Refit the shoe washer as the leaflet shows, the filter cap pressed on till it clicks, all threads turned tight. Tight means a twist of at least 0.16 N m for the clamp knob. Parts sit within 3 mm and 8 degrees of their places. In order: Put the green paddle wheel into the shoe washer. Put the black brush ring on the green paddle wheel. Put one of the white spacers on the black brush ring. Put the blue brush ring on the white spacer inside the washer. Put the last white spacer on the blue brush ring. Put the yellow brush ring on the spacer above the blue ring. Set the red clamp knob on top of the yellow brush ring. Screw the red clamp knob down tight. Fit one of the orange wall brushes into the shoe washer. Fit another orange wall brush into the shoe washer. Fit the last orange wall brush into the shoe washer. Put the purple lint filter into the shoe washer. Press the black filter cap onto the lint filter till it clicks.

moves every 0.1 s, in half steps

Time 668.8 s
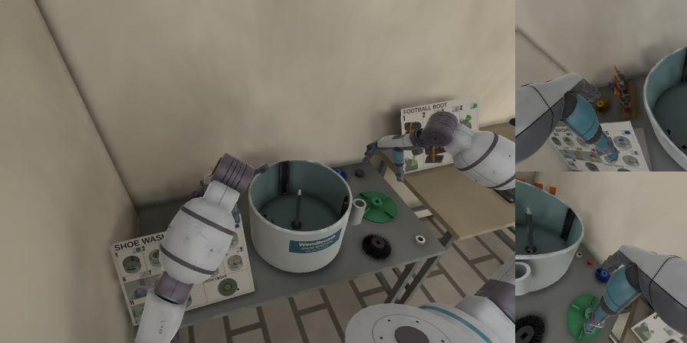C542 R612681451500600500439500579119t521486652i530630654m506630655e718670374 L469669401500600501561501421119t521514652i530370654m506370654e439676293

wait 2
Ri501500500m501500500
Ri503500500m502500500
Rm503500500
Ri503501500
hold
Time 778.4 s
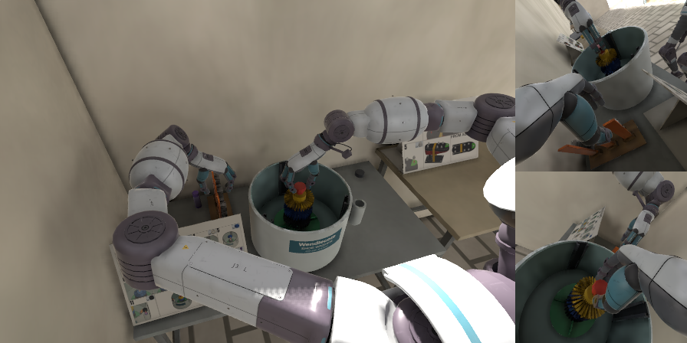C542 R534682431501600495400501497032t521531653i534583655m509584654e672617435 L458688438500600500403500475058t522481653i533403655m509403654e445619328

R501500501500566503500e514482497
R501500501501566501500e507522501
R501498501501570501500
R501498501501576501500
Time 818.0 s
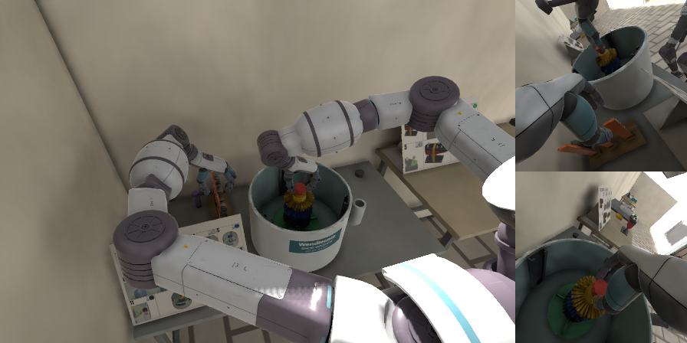C542 R534683432500600501596500527033t521530653i534583654m509583655e614600424 L458688439500600500403500475058t522481653i533403655m509403654e445619328

R500496500500522500500e454376441
hold
R501496501500504500500
hold
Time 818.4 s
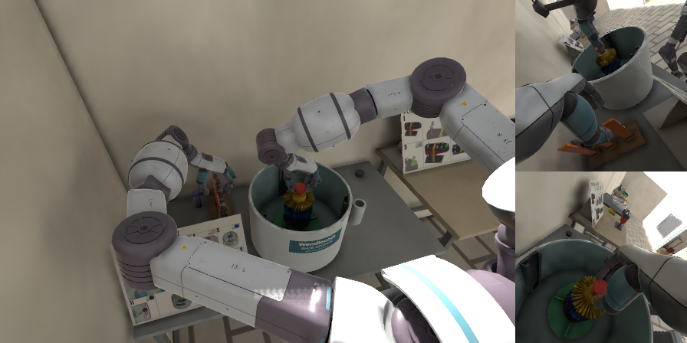C542 R534683432500600501598500520033t522530653i534583654m509583655e608585417 L458688438500600500403500475058t522481653i533403655m509403654e445619328

hold
R500498500t501511498i499495499m500495498
Rt500501500i500499500m500499500
R500498500499500501500t501500500i500501500m500501500e506512508
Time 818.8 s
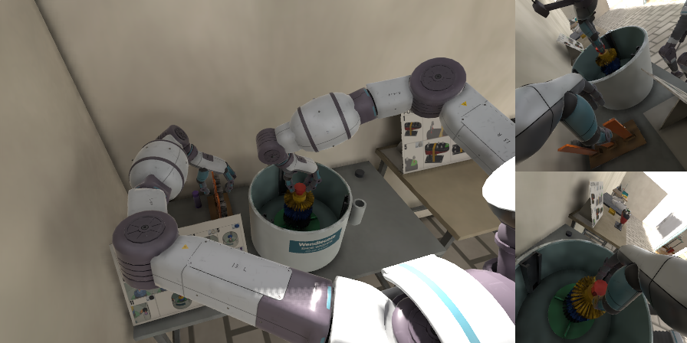C542 R534683432500600501598500520035t521529653i534583655m509584655e608585417 L458688438500600500403500475058t522481653i533403655m509403654e445619328

R499498499497492500500t500499500i500501500m500501500e510518512
R499498499497456500500i500501500e538544533
R499500499500414500500t500499500i500501500m500501500e558544540
R500502500500390500500t500496500i500504500m500504500
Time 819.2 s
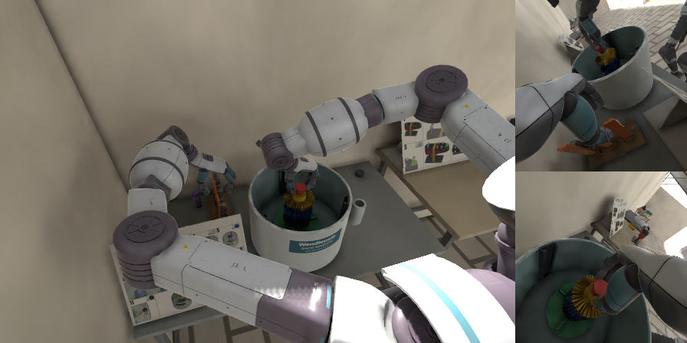C542 R534683432500600499588501547037t522528653i534585655m509585655e615592422 L458689438500600500403500475058t522481653i533403655m509403654e445619328

R500496500501384501500t500495500i499507500m500508500e574484523
R500500497500386500500t500497500m500507499
R501500499501386501500i500503500m500503500
R501500501501384501500
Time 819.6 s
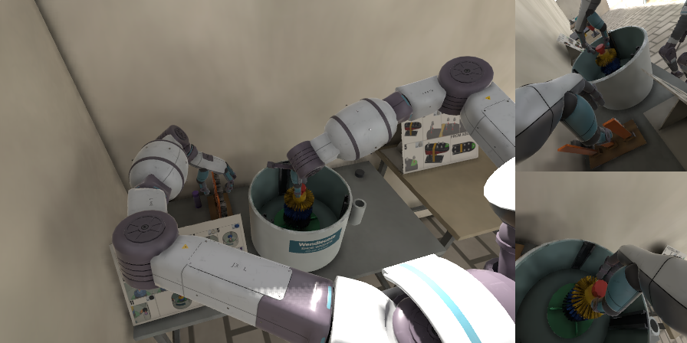C542 R534683432501600500517500599048t522524653i534592655m509593655e631589427 L458688438500600500403500475058t522481653i533403655m509403654e445619328

R503500500499384501500m500499500e620496521
R503500500499384501500
R503500500499386501500e616508513
R503500500499396501500
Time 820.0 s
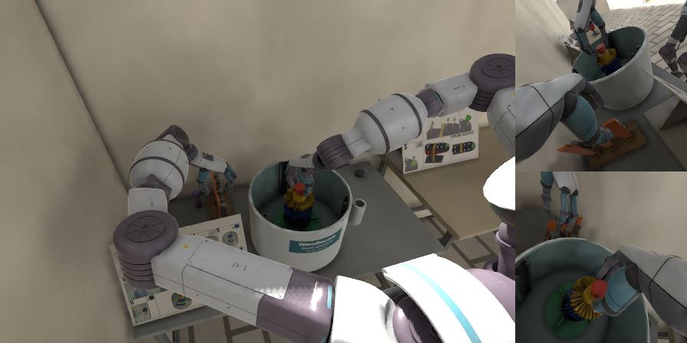C542 R534683432502600500441501581048t522524653i534592655m509592654e653589430 L458688438500600500403500475058t522481653i533403655m509403654e445619328

R501500499497408503500e581510504
R501502501497418503500
R501502501497428503500
R500502500499436501500
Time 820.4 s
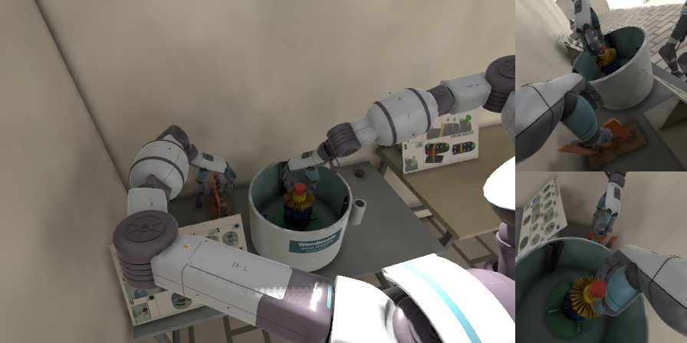C542 R534683431501600501407501537048t522524653i534592655m509592654e665590431 L458688438500600500403500475058t522481653i533403655m509403654e445619328

R500500500497442500500
R500500500497444500500
R500500500496444502500e522584518 Le500500500
R499502501497440500500e519632523
